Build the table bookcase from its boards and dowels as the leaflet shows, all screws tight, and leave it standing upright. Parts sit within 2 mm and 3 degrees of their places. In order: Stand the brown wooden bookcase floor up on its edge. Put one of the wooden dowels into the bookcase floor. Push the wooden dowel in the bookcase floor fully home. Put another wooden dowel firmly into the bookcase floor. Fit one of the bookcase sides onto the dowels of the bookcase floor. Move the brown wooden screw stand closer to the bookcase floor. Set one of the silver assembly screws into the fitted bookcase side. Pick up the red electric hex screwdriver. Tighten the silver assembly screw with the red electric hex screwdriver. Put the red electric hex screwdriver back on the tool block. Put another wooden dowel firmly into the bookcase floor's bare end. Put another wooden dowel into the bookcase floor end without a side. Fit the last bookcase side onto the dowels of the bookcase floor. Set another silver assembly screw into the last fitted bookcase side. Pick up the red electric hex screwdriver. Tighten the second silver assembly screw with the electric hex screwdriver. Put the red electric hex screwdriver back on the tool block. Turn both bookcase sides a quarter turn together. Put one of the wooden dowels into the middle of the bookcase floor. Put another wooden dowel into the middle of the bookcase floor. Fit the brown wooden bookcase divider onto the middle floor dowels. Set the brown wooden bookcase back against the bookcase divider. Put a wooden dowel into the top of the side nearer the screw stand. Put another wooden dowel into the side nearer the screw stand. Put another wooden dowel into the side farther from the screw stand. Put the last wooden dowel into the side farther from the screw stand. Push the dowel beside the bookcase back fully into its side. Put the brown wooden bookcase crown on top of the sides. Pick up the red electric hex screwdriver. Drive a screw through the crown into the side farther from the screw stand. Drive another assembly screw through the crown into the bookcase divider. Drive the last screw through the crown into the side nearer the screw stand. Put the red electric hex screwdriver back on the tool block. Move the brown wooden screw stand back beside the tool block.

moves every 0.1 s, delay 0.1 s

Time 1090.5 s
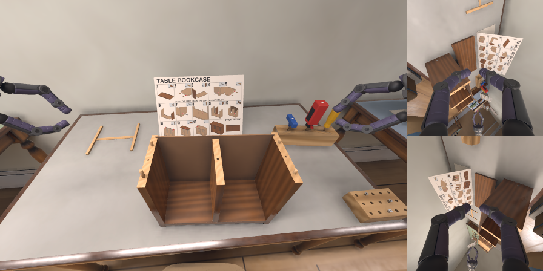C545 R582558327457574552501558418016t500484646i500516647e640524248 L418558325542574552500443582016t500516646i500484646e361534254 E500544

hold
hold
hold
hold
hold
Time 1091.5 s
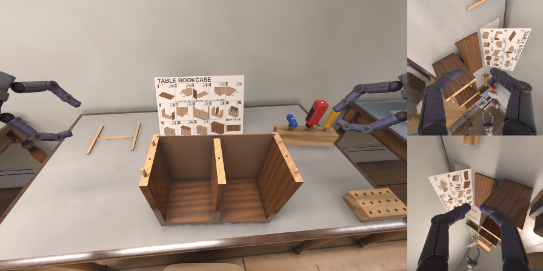C545 R582558327457574552500557418016t500484646i500516647e640524248 L424559323542579544518445582065t500542646i500460647e364528258 E500544

L521498488498517510500
L522499488498517510500
R500499499 L522499488498517509500e514477513
L522499488498517509500e516475512
L521499488498516509500e518474511
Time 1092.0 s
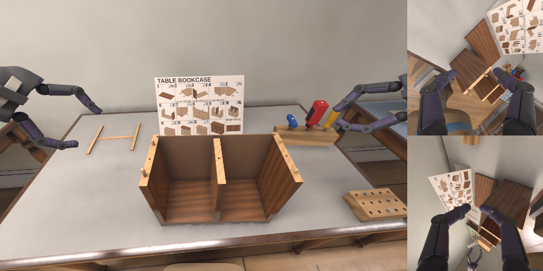C545 R582558327457574552500557418016t500484646i500516647e640524248 L436559317538588528552454572069t500543646i500457646e371516265 E500544

L521499488498517509500e520473510
L522499488498517509500e523472510
L522499488498517509500e525471509
L522499488499517510500e527471507
L522499488499517509500e530471505
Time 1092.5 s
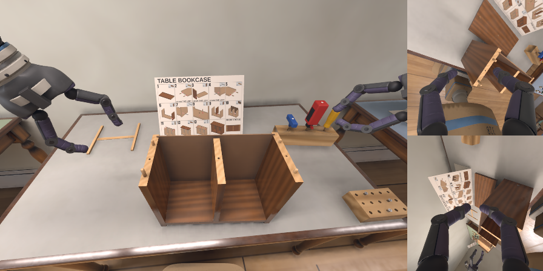C545 R582558327457574552500557418016t500484646i500516647e640524248 L447559311528595514579469553069t500543646i500457646e383501269 E500544

L522500487498517509500e531474506
L521500488498516509500e533475505
L521500488498516509500e536478505
L521499488498517509500
L521499487498517509500
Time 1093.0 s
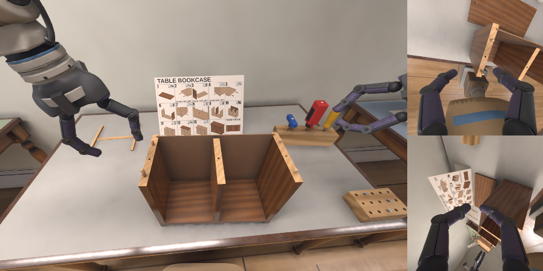C545 R582558327457574552500557418016t500484646i500516647e639524248 L459560304514599504595486527069t500543646i500457646e401488272 E500544

L520500488498516509500
L519501489498515508500
L514507491499511506500
L508514494500507504500
L502517496
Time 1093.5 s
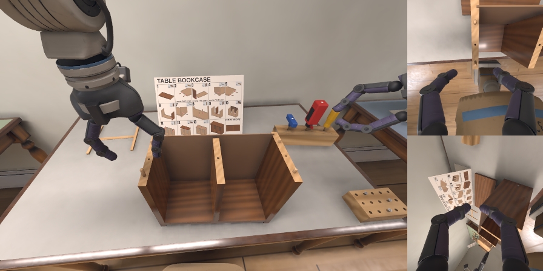C545 R582558327457574552500557418016t500484646i500516647e639524248 L467563300500600500600500504069t500543646i500457646e416485275 E500544

L500515498500501500500
L499508499
hold
L499499498
hold
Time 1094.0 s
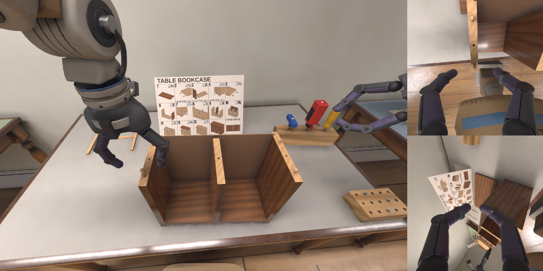C545 R582558327457574552500557418016t500484646i500516647e639524248 L467568300500600500600500503069t500543646i500457646e416487278 E500544

hold
hold
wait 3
L497499499
L496500499
hold
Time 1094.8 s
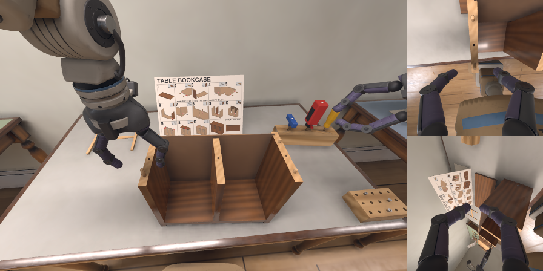C545 R582558327457574552500557418016t500484646i500516647e639524248 L467568300500600500600500503069t500543646i500457646e415487278 E500544

hold
hold
L499508499
L499518499
L499527499
L499533498
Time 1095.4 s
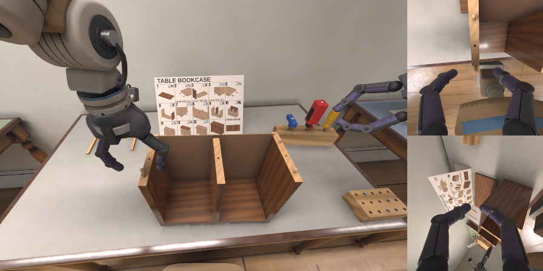C545 R582558327457574552500557418016t500484646i500516647e639524248 L467573300500600500600500503069t500543646i500457646e416490282 E500544

L499532498e504514515
L499529498e505513513
L499523498
L499518499
L499513499
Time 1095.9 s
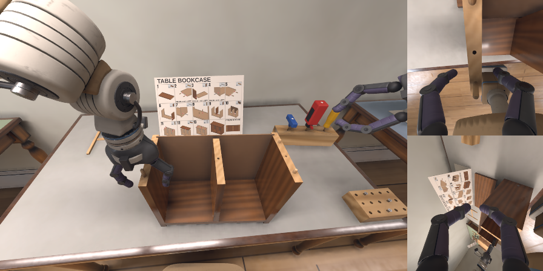C545 R582558327457574552500557418016t500484646i500516647e639524248 L467589299500600500600500503069t500543646i500457646e417497288 E500544

L499509498
L499504499
L499500499
hold
hold
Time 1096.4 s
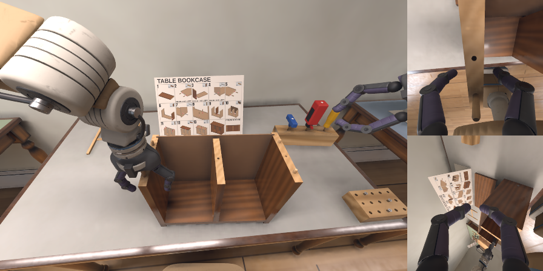C545 R582558327457574552500557418016t500484646i500516647e639524248 L467593299500600500600500503069t500543646i500457646e418499289 E500544

L499499499
L499501499
L499503499
L499504499
L499504498
L499504498
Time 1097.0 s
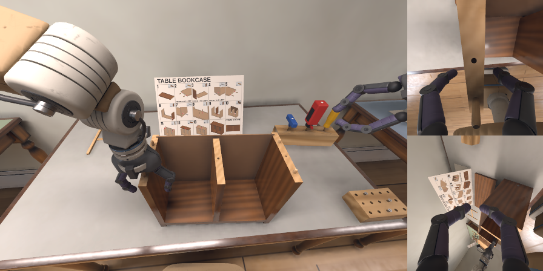C545 R582558327457574552500557418016t500484646i500516647e639524248 L467595299500600500600500503069t500543646i500457646e418500290 E500544

L499504499
L499504499
L499503499
L499504499
L499505499
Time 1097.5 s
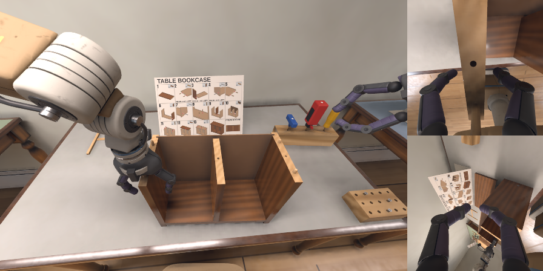C545 R582558327457574552500557418016t500484646i500516647e639524248 L467597300500600500600500503069t500543646i500457646e418502291 E500544

L499506499
L498507499
L498508499
L498509498
L498509498
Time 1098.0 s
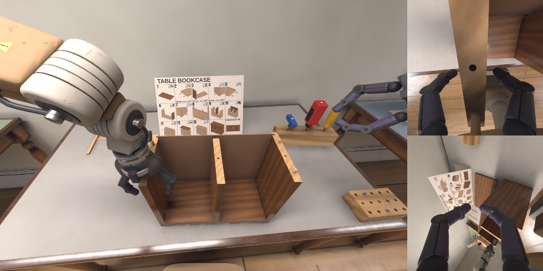C544 R582558327457574552500557418016t500484646i500516647e639524248 L467598300500600500600500503069t500543646i500457646e418503292 E500544

L498510498
L498511499
L498511498
L498510498
hold
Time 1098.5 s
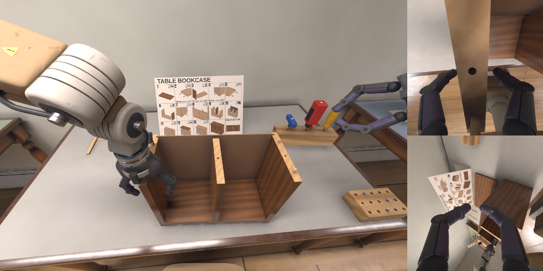C544 R582558328457574552500557418016t500484646i500516647e639524248 L467599300501600501600499503069t500543646i500457646e418503293 E500544

hold
L498510498
L498511498
L498512498
L498512498
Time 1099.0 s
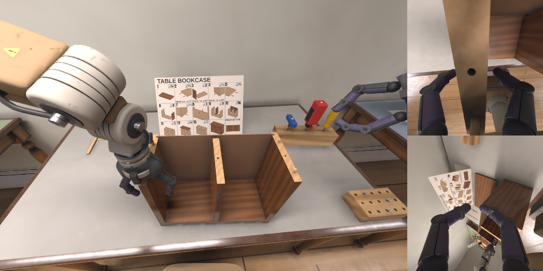C544 R582558328457574552500557418016t500484646i500516647e639524249 L467600300501600501600499503069t500543646i500457646e418504293 E500544

hold
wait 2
L497512498
L497513498
L497514498
L497514498
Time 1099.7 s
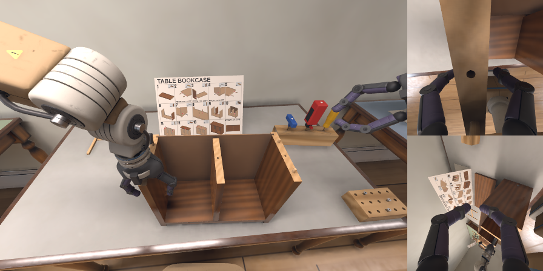C544 R582558328457574552500557418016t500484646i500516647e639524249 L467601300501600501600499503069t500543646i500457646e418504294 E500544

hold
hold
L497508498499500501500
L497503499
L497497504499500501500
L497492511
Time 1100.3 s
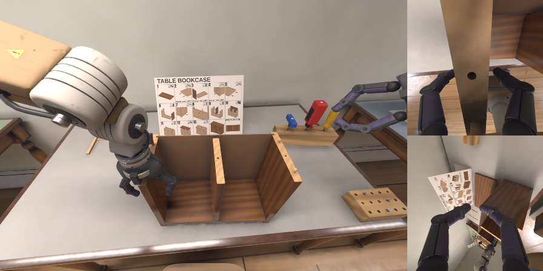C545 R582558328457574552500557418016t500484646i500516647e639524248 L467600301500600500600500503069t500543646i500457646e419504293 E500544

L497493520
L498496528
L498499529e508502502
L498499527
L498498523
